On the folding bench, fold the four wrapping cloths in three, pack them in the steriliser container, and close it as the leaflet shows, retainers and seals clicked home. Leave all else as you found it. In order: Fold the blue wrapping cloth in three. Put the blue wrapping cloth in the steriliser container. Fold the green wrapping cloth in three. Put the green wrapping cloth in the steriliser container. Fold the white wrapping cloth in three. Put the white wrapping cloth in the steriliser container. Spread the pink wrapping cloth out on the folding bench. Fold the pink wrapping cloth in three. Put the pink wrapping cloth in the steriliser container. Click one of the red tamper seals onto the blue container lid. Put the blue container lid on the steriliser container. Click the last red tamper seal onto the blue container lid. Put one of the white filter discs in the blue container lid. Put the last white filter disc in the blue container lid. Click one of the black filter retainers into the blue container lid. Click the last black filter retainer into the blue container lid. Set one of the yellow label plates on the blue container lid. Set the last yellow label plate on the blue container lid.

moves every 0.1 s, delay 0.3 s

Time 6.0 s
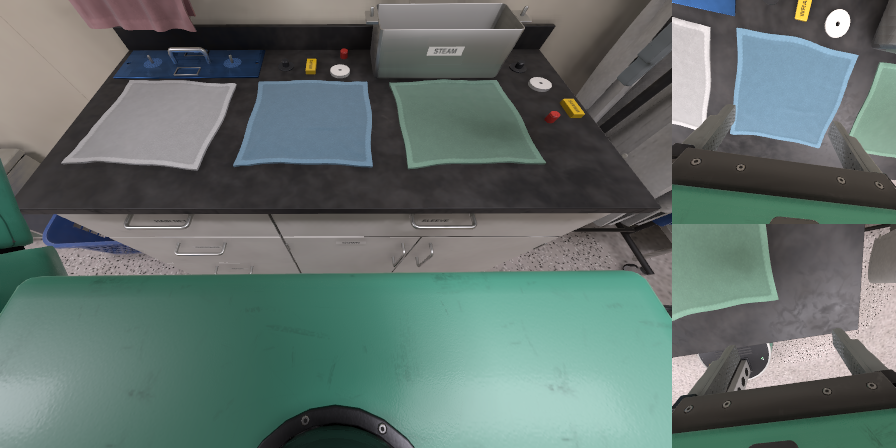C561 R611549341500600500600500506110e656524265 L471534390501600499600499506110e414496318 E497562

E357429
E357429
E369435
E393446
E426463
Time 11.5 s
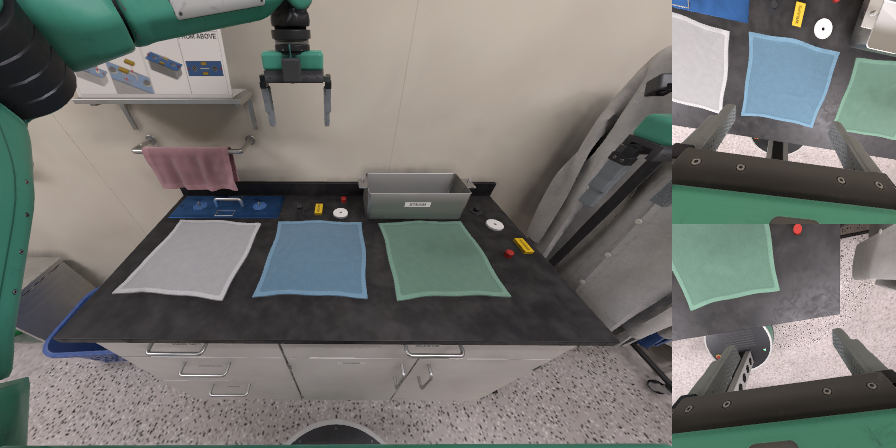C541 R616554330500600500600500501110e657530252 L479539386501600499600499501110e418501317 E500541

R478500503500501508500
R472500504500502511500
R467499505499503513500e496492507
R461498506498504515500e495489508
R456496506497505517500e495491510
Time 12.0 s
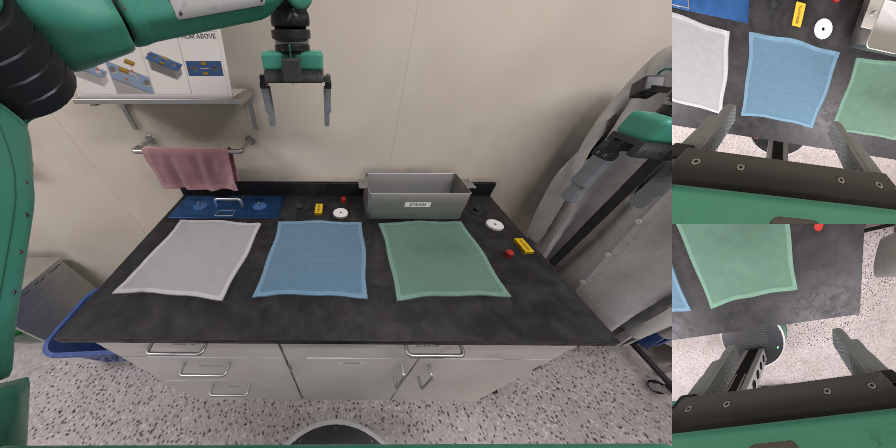C541 R606554332487599500599513499110e656528254 L479539386501600499600499501110e418501317 E500541

R452494506496507520500e495493512
R448491506494509522500e495494513
R444487507492510524500e494493515
R443483508490512525500e493493517
R442479510487514526500e492493518
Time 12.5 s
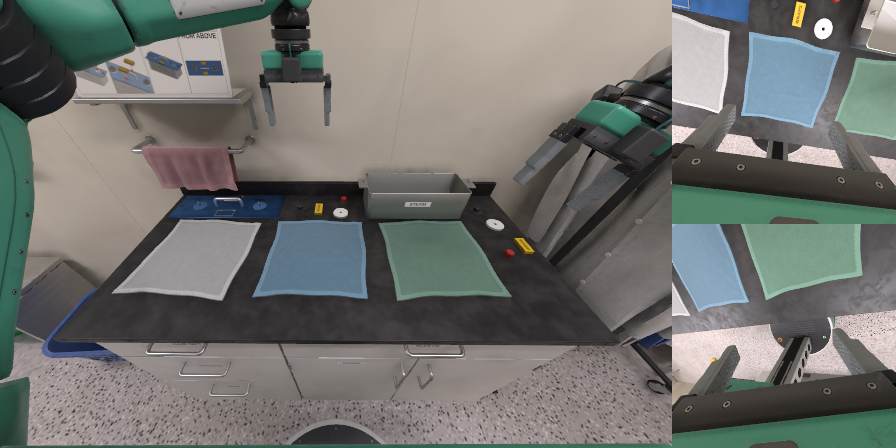C541 R582552336455589496588544485110e654524259 L479539386501600499600499501110e418501317 E500541

R442476512484515527500e491494520
R443472516480517527500e491495522
R446470521477519527500e490496524
R451471526473521528500e490497523
R456472532469523528500e489499524
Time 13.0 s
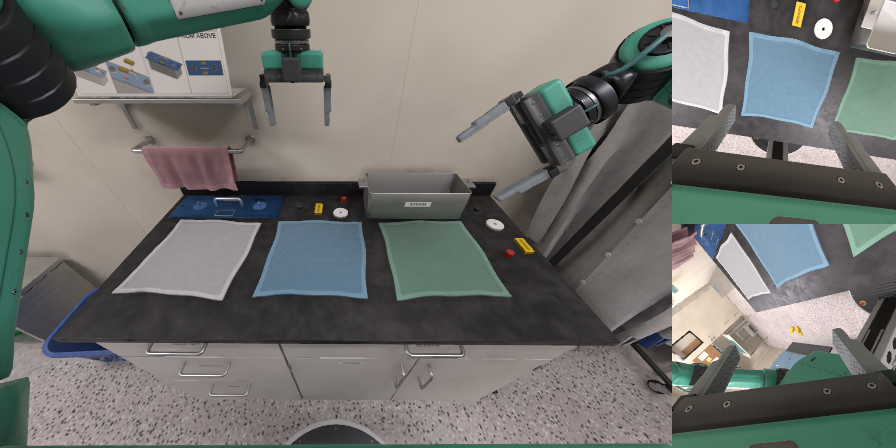C541 R552541342418557493552569449110e649520269 L479539386501600499600499501110e418501317 E500541

R462476538466523526500e488500526
R467483544462524525500e487502528
R473493548459524524500e487504528
R479504551457525523500e486505528
R483516552455525521500e486507528
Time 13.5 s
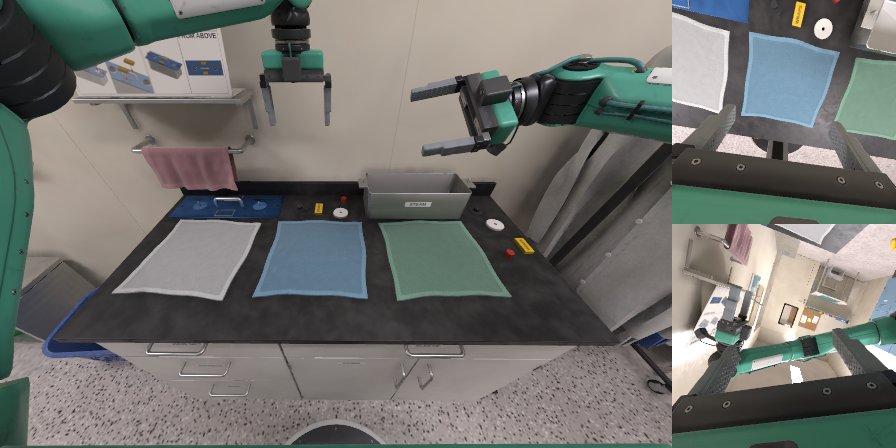C541 R530528361402513512493534406110e643518281 L479539386501600499600499501110e418501317 E500541

R487528550453525518500e485508528
R491538544454526514500e485508526
R495544535457526509500e485504522
R498548523461525503500e485500518
R502547511464524498500e486498514
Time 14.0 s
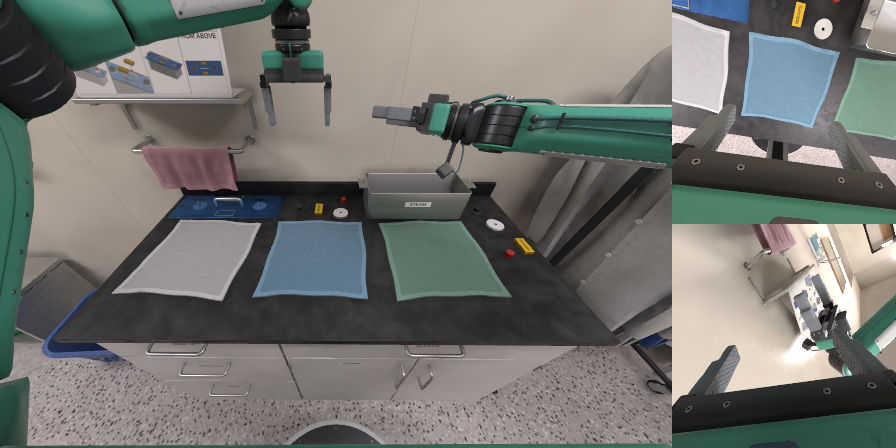C541 R522540388414507551453448428110e635521295 L479539385501600499600499501110e418501316 E500541

R506547501465522496500e487496512
R510544496465522496500e487495511
R515539494465524498500e488497511
R518532493467526500500e490500510
R522526492469528501500e491502510
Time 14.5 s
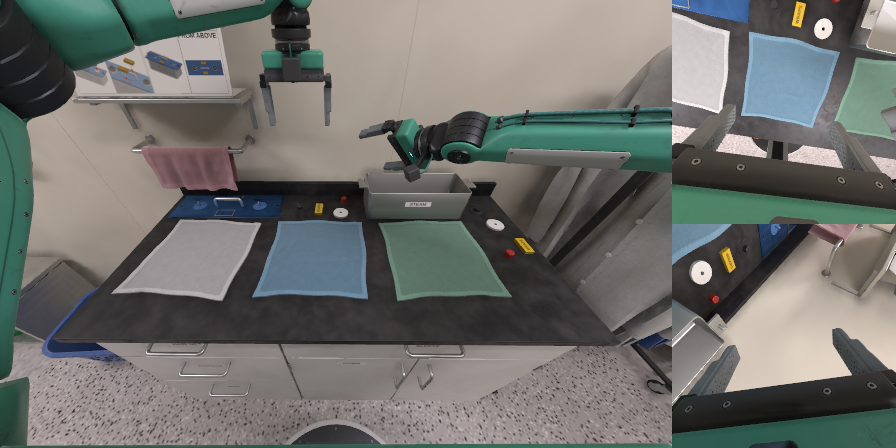C541 R524565394442550564436423502110e629520302 L479539385501600499600499501110e418500316 E500541

R522522489470529501500e492503510
R521516487473528501500e493504509
R520514484475527500500e493505509
R518511481477525499500e493504508
R515508480479523498500e492502508
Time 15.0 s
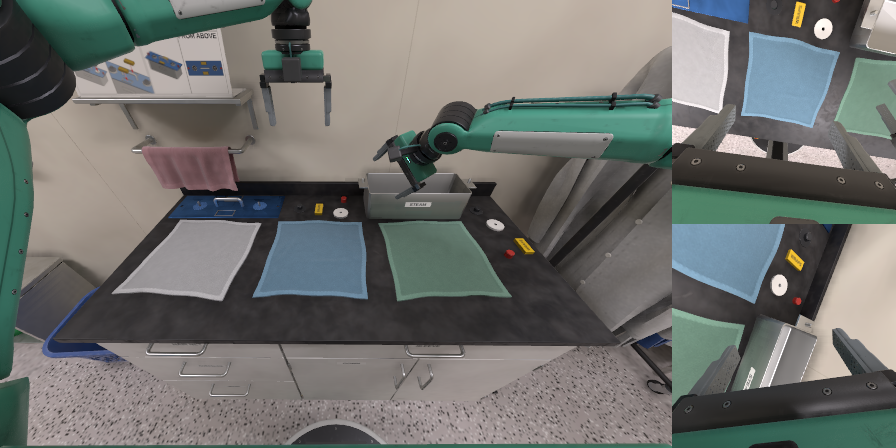C541 R536579389470583547457444571110e625520306 L479539385501600499600499501110e418500316 E500541

R513505480481521497500e493503508
R511503480483519496500e493504508
R510501481485517496500e494504507
R509500482487515496500e495503506
R507498484489512496500e496503505
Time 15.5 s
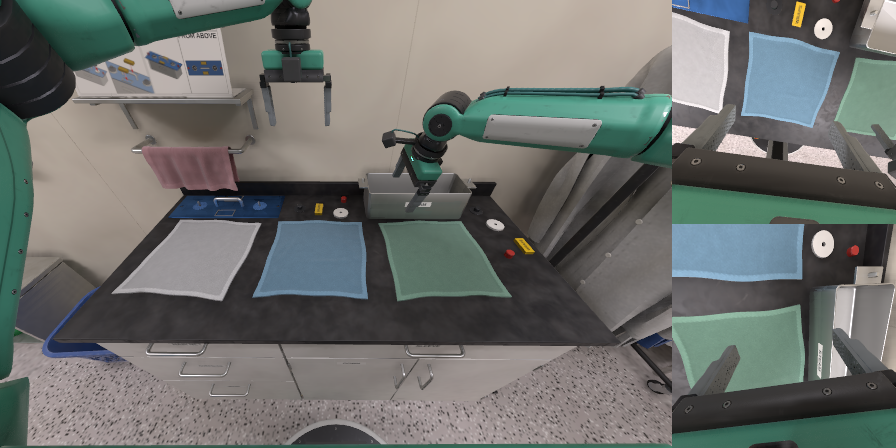C541 R544584379489597521492478597110e623522309 L479539385501600499600499501110e418500316 E500541

R505497486491510497500e495502505
R504498489493508497500e496502504
R503498492495506498500e496502504
R501498494497504498500e497502504
R500498496498502499500e497501503
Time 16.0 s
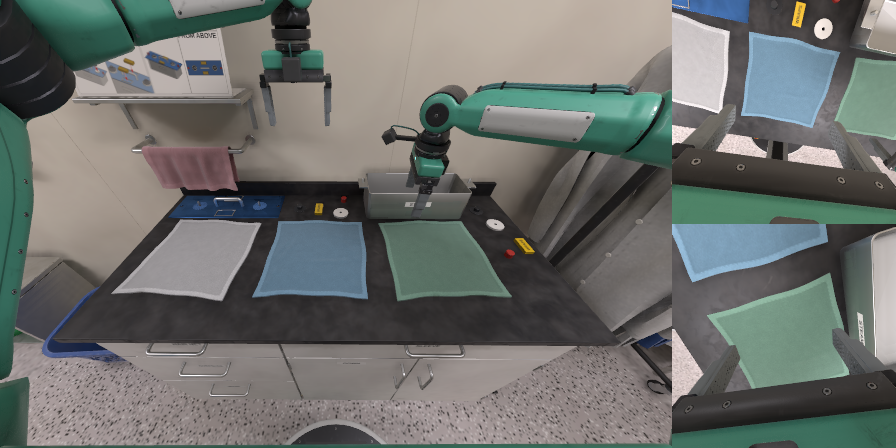C541 R548583371498600503513497599110e621522310 L479539385501600499600499501110e418500316 E500541

hold
hold
hold
hold
hold
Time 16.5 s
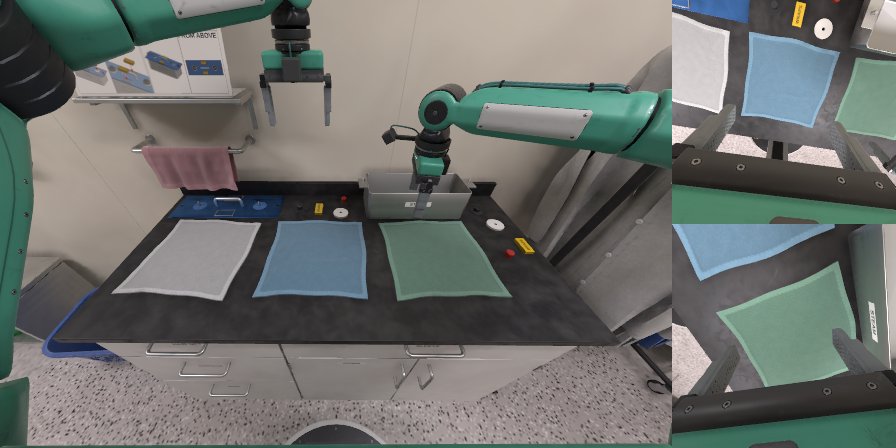C541 R549583370500600500517500599110e621523310 L479539385501600499600499501110e418500316 E500541

R499498498
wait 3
R493505501500499500495 L496511498500507500495
R487510503500498500491 L494523498500513500491
R484513504500498500500 L491529499500516500500
R484512504501498500495 L492529499500516500495e488513505
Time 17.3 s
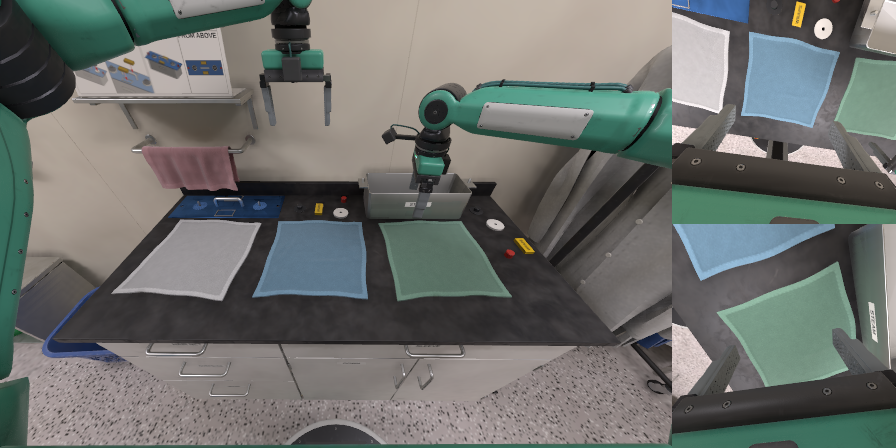C541 R548583370500600500516500599105e620523311 L478541385500600499600499497109e417501317 E500541

R485512503501498500500 L493528498500516500500e489512504
R486512503500498500496 L494527497500516500496
R486512503500498500500 L493528497500516500500
R486512504500498500495 L493528498500516500495
R485512504 L493528498500516500500
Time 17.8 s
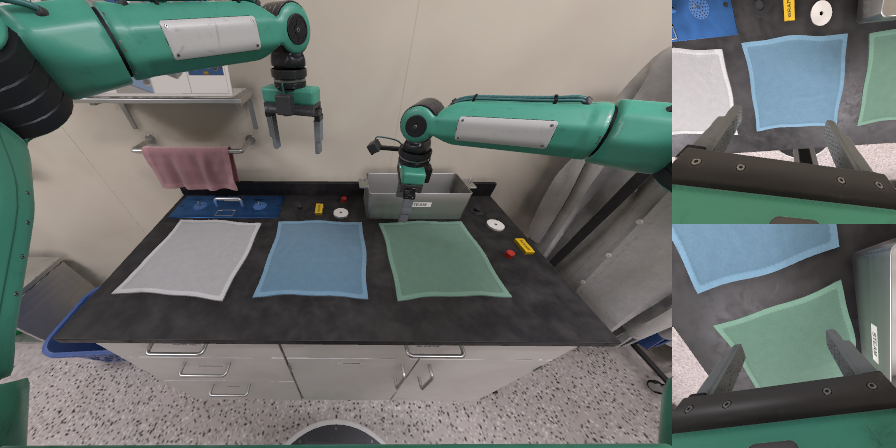C541 R540591373500600500513500599092e615526317 L475557385500600499595499468092e410508319 E500541

R485512504501499500495 L493527498500516500495e492515505
R486513503501498500500 L494527498500516499500e492514504
R486512503500498500496 L494527498500516500496
R486512503500498500500 L493528498500516500500
R486513504500498500495e485505509 L493528498500516500495
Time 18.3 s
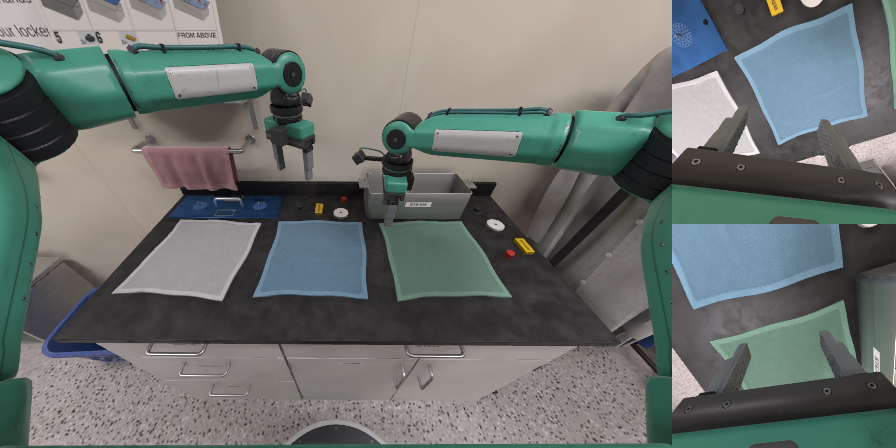C541 R533598375500600500509500600082e609529321 L472572384501600499581499441082e404516321 E500541

R486512504501498500500 L493527498500516500500
R485511503501498500495 L494527497500516500495
R486512503500498500500 L494528498501516500500e495515504
R487513504500498500496 L494528498501516500496e496513503
R486513504 L494528498500516500500
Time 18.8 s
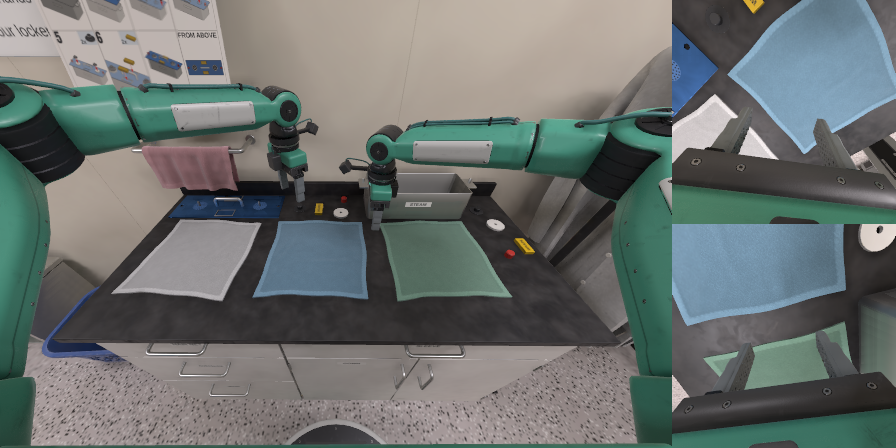C541 R525605377500600500506500600068e601531326 L468588384500600499559499419068e399525323 E500541

R486512504500499500495 L494527498500516500495
R486512504500498500500 L494527499500516500500
R486512503501498501496 L494527498500516500496
R486512503501498501500 L494528498500516500500
R487512504500498500495 L494527498500516500495e498516503
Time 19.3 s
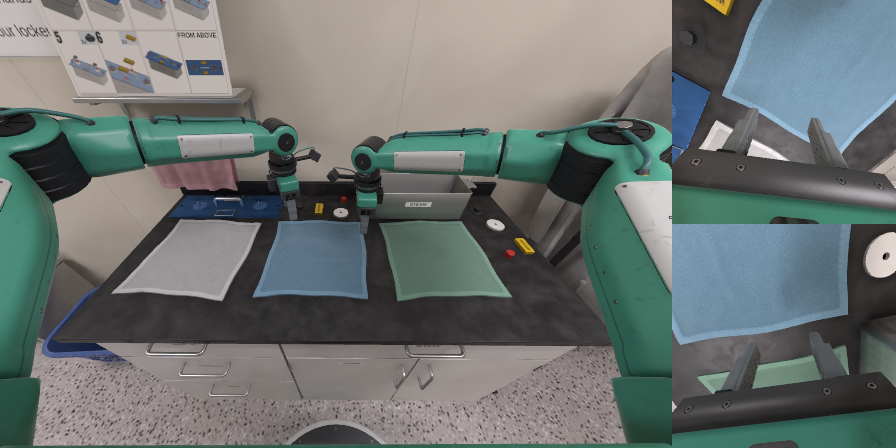C541 R517612380500600500503500600059e594536330 L465604384500600500533499405059e396533324 E500541

R487512504500498500500 L494527498500516500500e500513503
R487513503 L494527498501515500500
R492513501501499500500 L496522498501509500500
R497513499e493507503 L499516498
R501513499500500500500e495505502 L501512499
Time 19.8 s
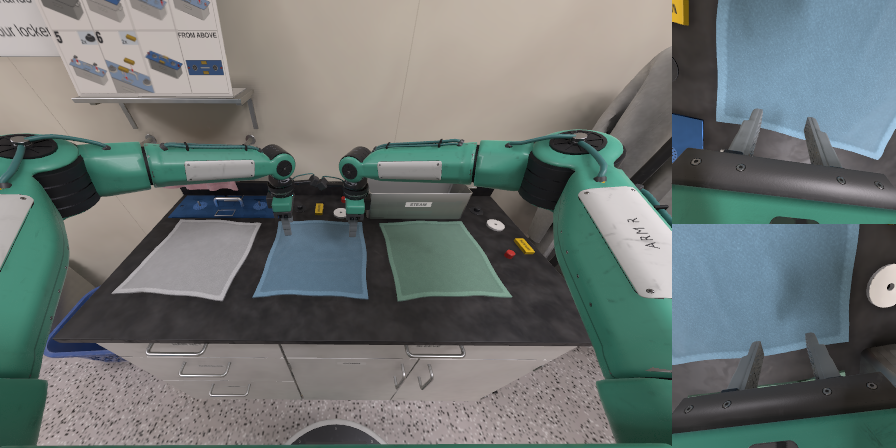C541 R510619382500600500499500600050e587541333 L462619383500600500503500400050e393540324 E500541

R501513499 L501513499
R501514499 L501514499
R500513499 L500513499
R500508499 L500507499
L500501499
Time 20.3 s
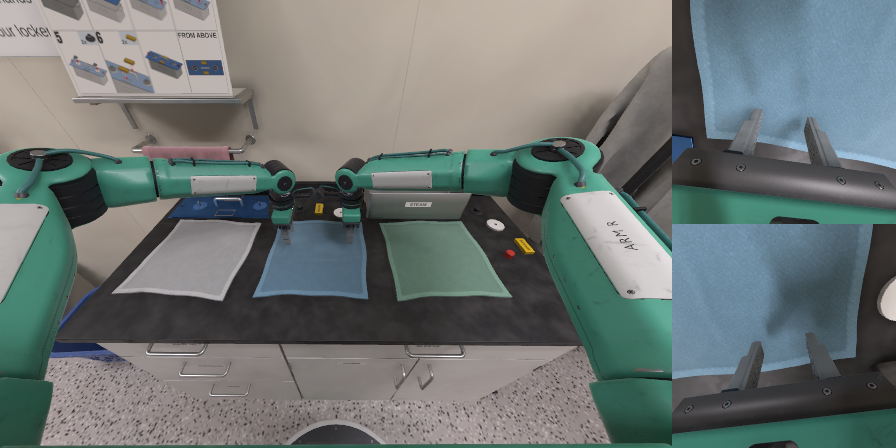C541 R509627382500600500499500600050e585544334 L461628383500600500501500400050e394545325 E500541

hold
hold
hold
R501499499
R502499499 L501498498
hold
